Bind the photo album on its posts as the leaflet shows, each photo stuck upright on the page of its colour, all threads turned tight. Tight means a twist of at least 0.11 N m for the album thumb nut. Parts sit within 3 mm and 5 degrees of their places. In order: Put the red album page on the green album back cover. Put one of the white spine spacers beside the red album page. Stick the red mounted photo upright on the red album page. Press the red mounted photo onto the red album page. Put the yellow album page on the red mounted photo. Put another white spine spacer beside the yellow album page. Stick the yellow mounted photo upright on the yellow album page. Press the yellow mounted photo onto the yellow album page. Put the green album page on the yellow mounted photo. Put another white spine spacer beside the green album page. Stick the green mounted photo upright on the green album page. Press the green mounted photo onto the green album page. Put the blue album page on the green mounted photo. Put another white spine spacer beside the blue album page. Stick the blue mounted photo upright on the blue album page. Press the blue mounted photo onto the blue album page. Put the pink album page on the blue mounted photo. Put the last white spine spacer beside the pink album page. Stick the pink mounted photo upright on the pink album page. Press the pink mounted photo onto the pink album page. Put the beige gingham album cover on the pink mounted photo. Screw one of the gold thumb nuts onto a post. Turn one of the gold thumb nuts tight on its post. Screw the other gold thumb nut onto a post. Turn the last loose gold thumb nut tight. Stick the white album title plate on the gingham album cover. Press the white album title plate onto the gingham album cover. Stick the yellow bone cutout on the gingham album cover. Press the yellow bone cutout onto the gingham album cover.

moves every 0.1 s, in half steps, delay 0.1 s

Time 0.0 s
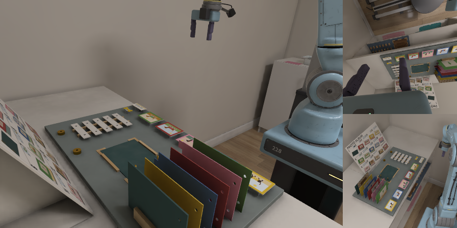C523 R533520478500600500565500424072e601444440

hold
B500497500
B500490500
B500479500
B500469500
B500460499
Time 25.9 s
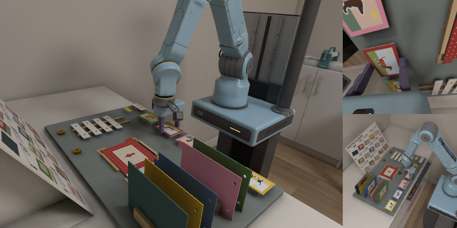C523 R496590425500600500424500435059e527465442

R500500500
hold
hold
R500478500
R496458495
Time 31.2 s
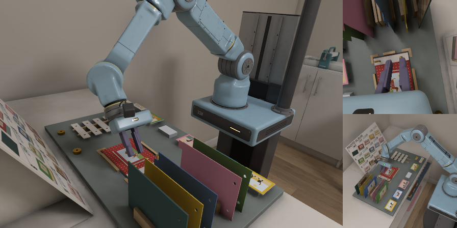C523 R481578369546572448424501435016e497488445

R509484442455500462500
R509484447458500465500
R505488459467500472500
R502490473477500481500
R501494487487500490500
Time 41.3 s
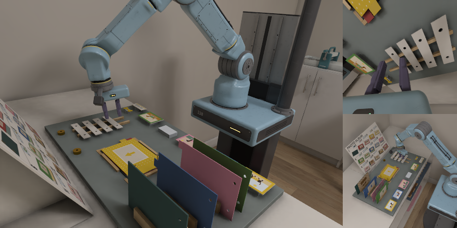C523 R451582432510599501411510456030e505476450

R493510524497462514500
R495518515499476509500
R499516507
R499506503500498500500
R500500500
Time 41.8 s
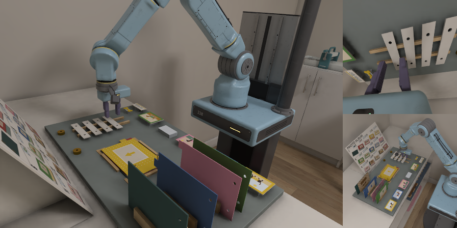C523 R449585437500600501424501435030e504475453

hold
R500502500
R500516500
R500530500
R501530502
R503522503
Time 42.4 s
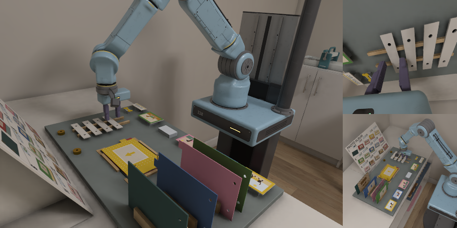C523 R449589437501600501424501435030e501477452

R503510501
hold
R500500500
R500500500500500500485
hold
hold
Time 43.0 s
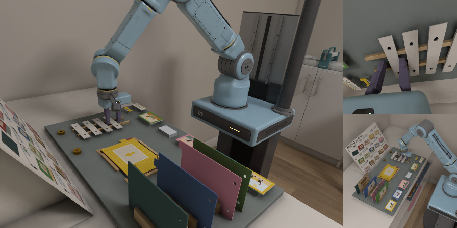C523 R450591437501600501424501435028e501478452

hold
hold
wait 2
R500500500500500500490
hold
hold
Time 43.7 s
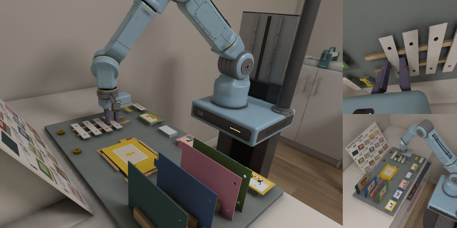C523 R450591437501600501424501435021e501478452

hold
hold
R500482500
R503462497500496500500
R513452480500484500500
R526456457500470500500
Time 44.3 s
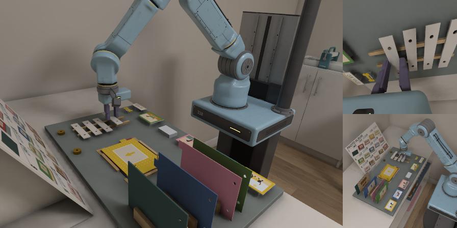C523 R451584436501600500428501431021e505474453

R539470437500456500500
R550486424500446500500e525488486
R552496419500442500500
R553496421500442500500
R552494419500442500500
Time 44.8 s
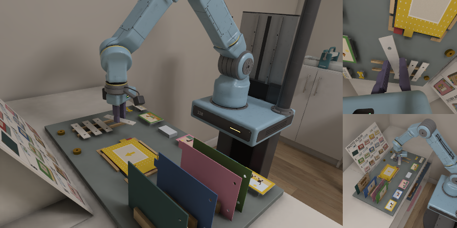C523 R464580416500600501470501405021e512471448

R552494419500442500500
R553496421500442500500
R552496419500442500500
R550496420499442498500
R552496419499442498500
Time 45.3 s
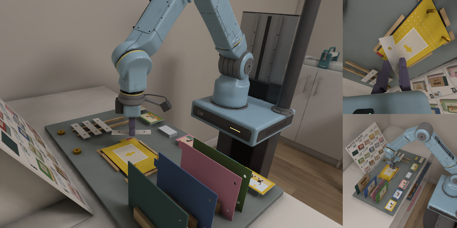C523 R478578393500600501526501403021e517472441

R551496422498444501500
R550498426498448501500
R539508441500458500500
R525516460500470500500
R512524480500486500500
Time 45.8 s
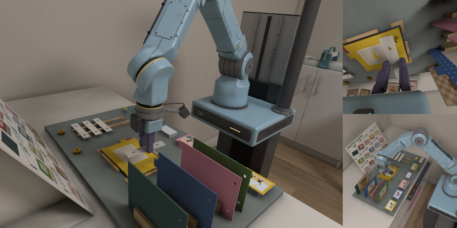C523 R490579376500600501564500423021e519477433

R504528494500496500500
R500518500
hold
hold
R500500500
hold
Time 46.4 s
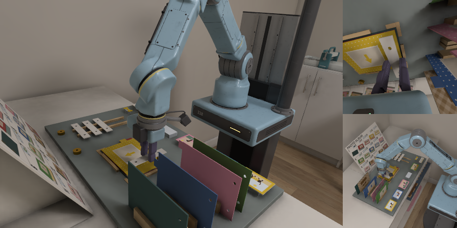C523 R490583375500600501565500424021e518479431

R500504500
R499510498
R499512498
R500510500
R501508502
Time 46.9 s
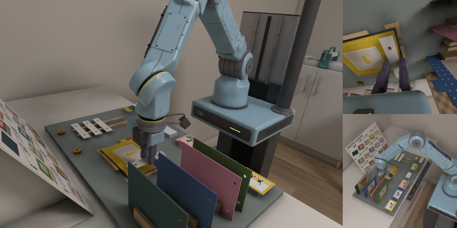C523 R490585375500600501565500424021e518480430

R500510500
R500512500
R500510500
R498510501
R498510501
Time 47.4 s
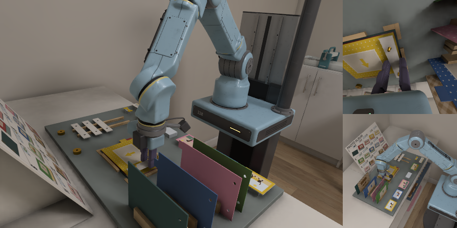C523 R490588375500600501565500424021e517482430

R500510500
R500510500
R500510500
R500510500
hold
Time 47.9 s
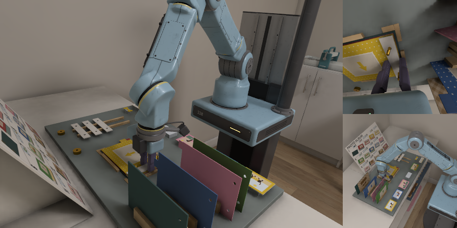C523 R490591375500600501565500424021e517484429

R500502500
hold
hold
R500500500500500500510
R500500500500500500507
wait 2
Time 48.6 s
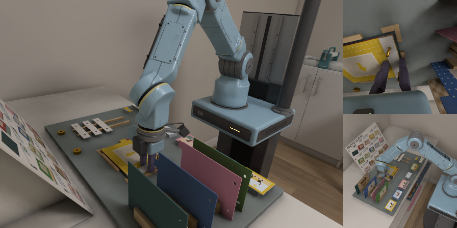C523 R490591375500600501565500424028e517484428

R502496499
R503486497
R504466499500502500500
R503444503500504500500
R513438516500518500540
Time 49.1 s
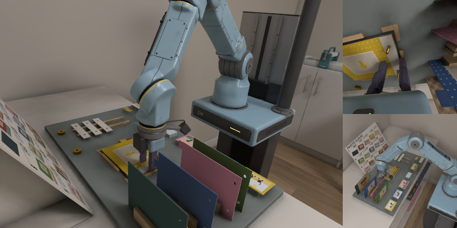C523 R491586375500600501565500424028e519479431

R530452531500542500540
R544472541500558500540
R549488543500562500534
R547498544500562500500
R547500544500562500500
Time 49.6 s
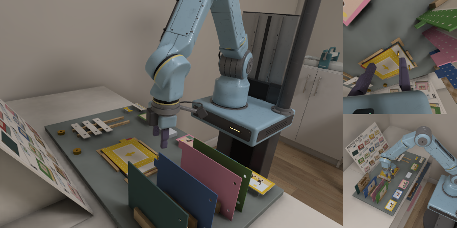C523 R500577385500600500525500403068e531468436

R550500540500562500500
R553500537500562500500
R560502526502564499500e543482505
R569502505502562499500e549488493
R576506474500554500500
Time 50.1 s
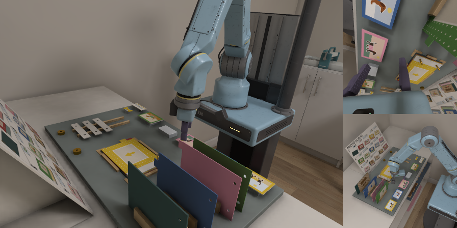C523 R515577394500600501466500406069e544462437

R583508439500544500500
R584508415499536498500
R585508406499530498500
R579508413500526500500
R571510420500524500500
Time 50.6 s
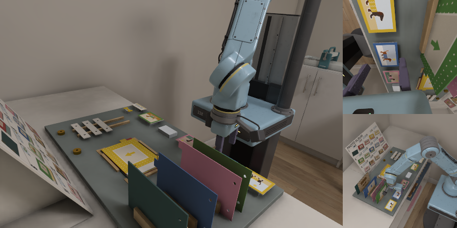C523 R538579375500600500433501425069e561469424

R557514437500520500500
R535520463500510500500
R513520484498504501500
R502510495
hold
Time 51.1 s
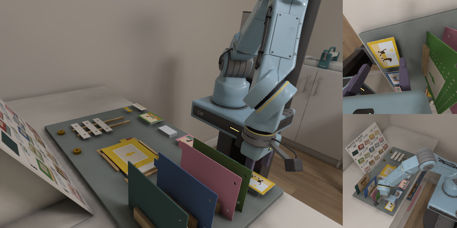C523 R549583363500600501424500435069e567475418

hold
hold
R500518500
R501534502
R501532504502500499500
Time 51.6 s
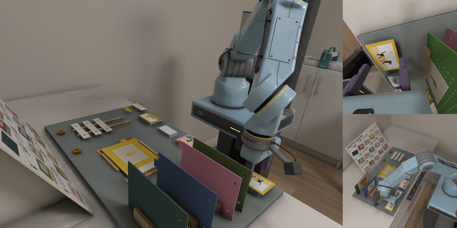C523 R549587363500600500424500434069e567477417

R503518503
R503508501
hold
hold
R500500500500500500487
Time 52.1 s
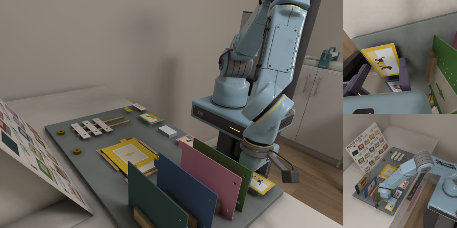C523 R549590363500600501424501434069e567478415

hold
hold
hold
R500500500500500500495
hold
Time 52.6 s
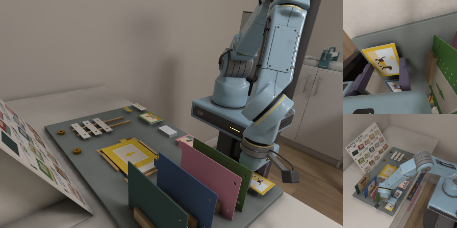C523 R549590363500600501424501435059e567478415

hold
hold
R500480500
R495460504
R479452523
R459458544
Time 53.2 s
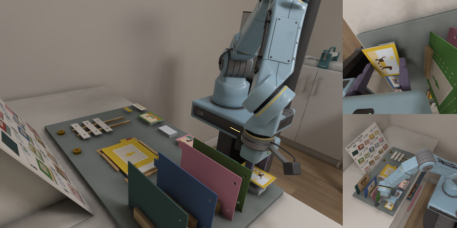C523 R548583365500600501425501434059e567473420

R438472566
R425488582
R417496589
R417498589500500500500
R411498580
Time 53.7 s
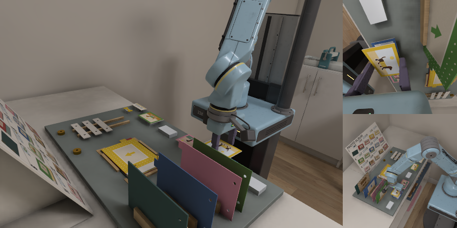C523 R528579387500600500425501434059e554464431

R404500566
R394504536e431508515
R385508509
R383510486
R385510475
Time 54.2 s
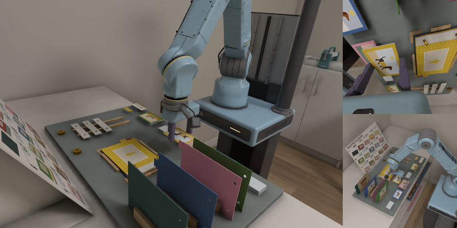C523 R498580394501600501425501434059e536468433

R383512471
R388512473
R409518478
R432524482
R463530489
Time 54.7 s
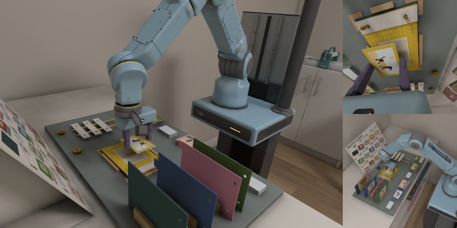C523 R471585388501600501425501434059e520482428

R488530496
R497518499
R500506500
hold
hold
R500510500
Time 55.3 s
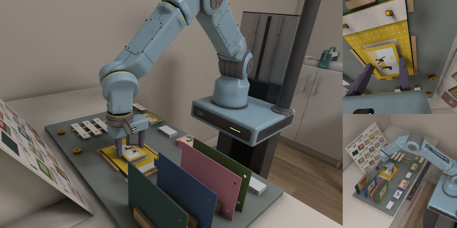C523 R469589387500600500424501434059e518485427

R500518500500500500510
R499514498500500500509
hold
hold
R500500500
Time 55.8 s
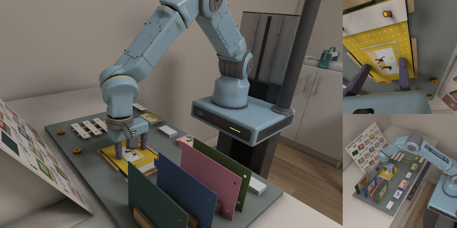C523 R469591387500600500425501434068e517486426

R497494499
R500490500
R510490509
R523494519
R530496527
R530498527
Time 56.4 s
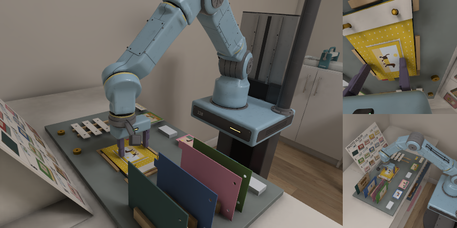C523 R472589390500600500425501434068e519482428

R519502516
R507508508
R503510501
R500510500
hold
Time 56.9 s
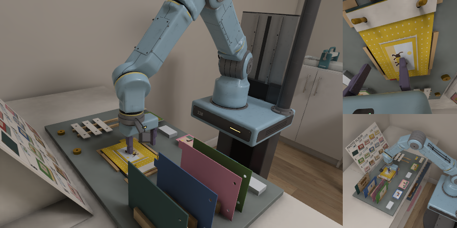C523 R476591393500600500424501434068e520481429

R500506500
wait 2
R500496500
R500486500
R506466498497500497500
R513452495490500491460
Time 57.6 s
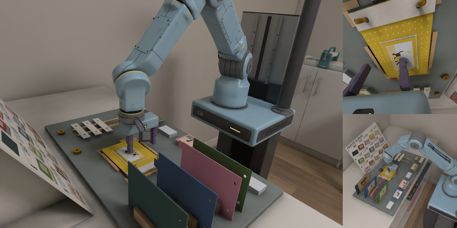C523 R476587393501600499425501434068e521478430

R530460488477500479460
R546476482464500469460
R555484476457500463460
R559488476454500460500e428500578
R558488477455500462500e423512578
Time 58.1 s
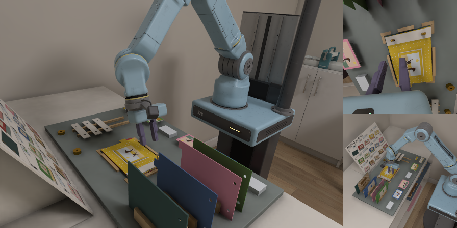C523 R489580388528590468425501434016e510473447

R556486478455500462500
R556486478454500460500
R554486479454500460500
R553484481457500461500
R549484483458500465500
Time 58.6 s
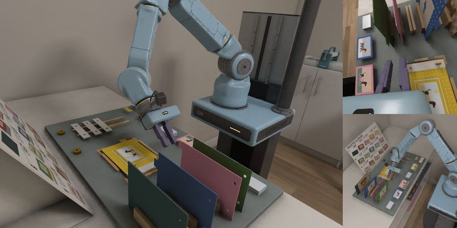C523 R504576382555555437424501434016e489484465

R537488485468500474500
R524492490477500481500
R514496497487500490500
hold
hold
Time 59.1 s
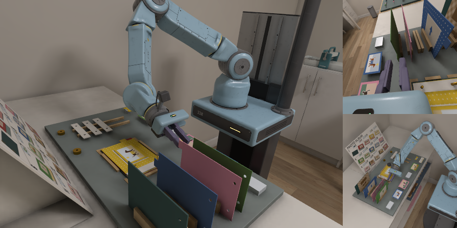C523 R510573380561534429424499435016e480495471

hold
hold
hold
R514506486
R526512473
R532516466
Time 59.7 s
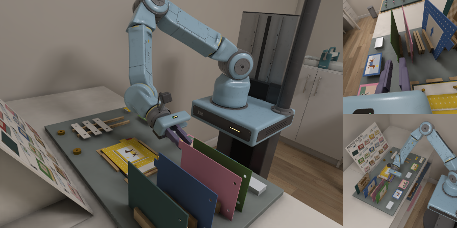C523 R513575377561534429424500435016e480496468

R531516468
R527512476
R521508487
R511504496
hold
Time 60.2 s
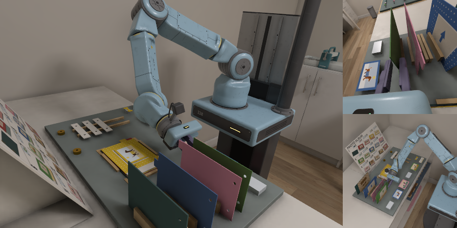C523 R519578372561534429424500435016e480500463

R500500500
R500500500500500500484
hold
hold
hold
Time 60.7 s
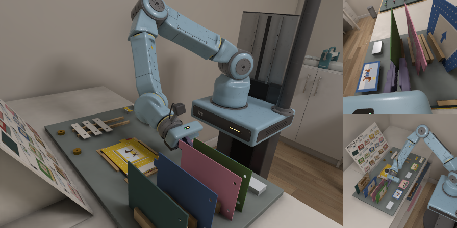C523 R519578372561534429424500435001e480500463

hold
hold
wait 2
R495480504
R488460513
R474450532
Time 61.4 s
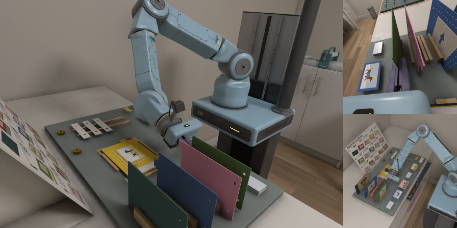C523 R518573373561535429424500435001e482496465

R459452549
R439466569e502468566
R428484585
R418492591500500496500
R418494586505500491500
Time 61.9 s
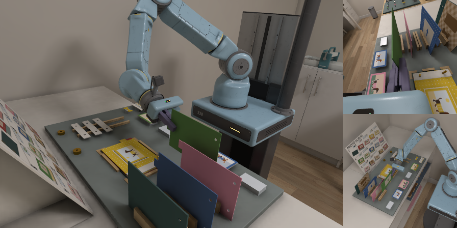C523 R501565392561534429424500435001e483487482

R425502566522500478500
R436508540535502464500
R450512516542504455500
R460514501544504454500
R465514494544504454500
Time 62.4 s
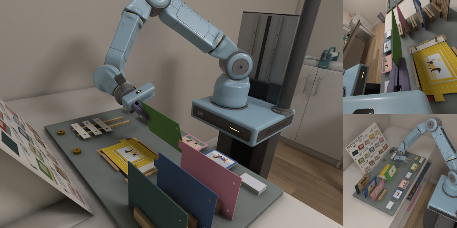C523 R485567403571534438430544444001e481490479

R465512494542504455500
R464512497542504455500
R466512496542504455500
R468510495542504455500
R465510494542504455500
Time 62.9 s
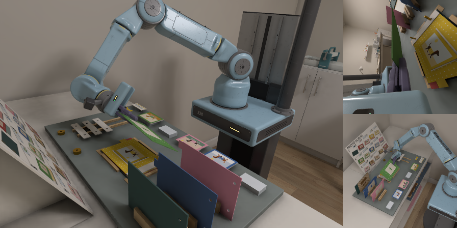C523 R475570402582524448458587474001e477502469

R465510494543504457500
R466512496541504458500
R473518496533502465500
R481526497523502476500
R490530497510502487500e488542498
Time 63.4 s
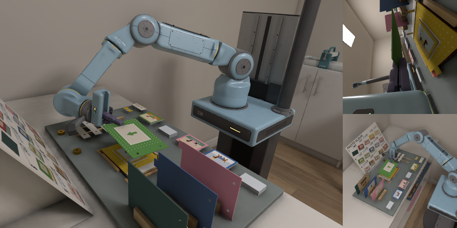C523 R467575400587512452491599507001e474517463

R496530500
R501520502500500500500
hold
R500502500
hold
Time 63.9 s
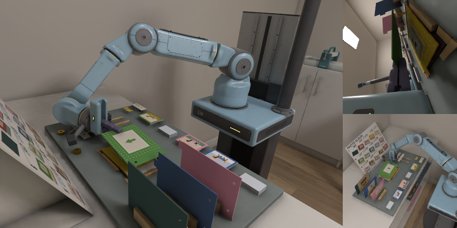C523 R466579400587511452492599509001e473522463

hold
R500504500
R500508500
R500510500503500501500
R502510499506500504500
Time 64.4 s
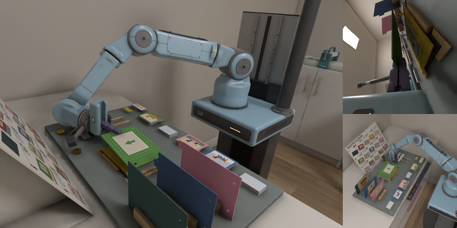C523 R466581400587512452492599509001e473523462

R501508497510500509500
R501504497514500514500
R501500497510500509500
hold
hold
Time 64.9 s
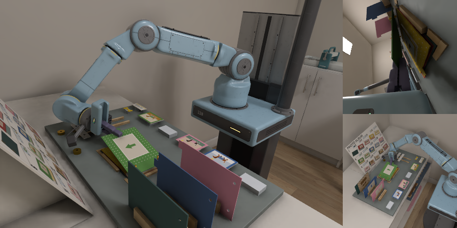C523 R467582400586522454485597517001e475518460

hold
R500500500500500500524
hold
hold
hold
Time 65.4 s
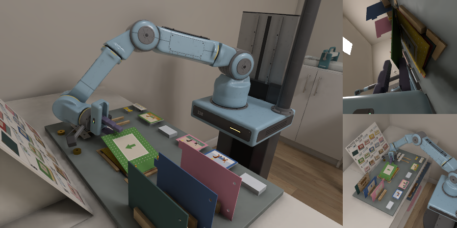C523 R467582400586522454485597517030e475519460

R500502500501500502500
R497508503506498510500
R496512506513498521500
R494516507516498528500
R492518507517496532500
